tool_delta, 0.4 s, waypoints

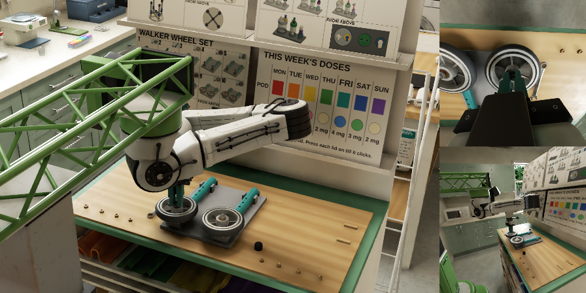R -119 959 1453, 0 100 0, -97 0 23, 12. Base. Camera 1059, 0 47 88, 100 -1 0

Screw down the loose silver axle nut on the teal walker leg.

R500500500500500516488 B500500500
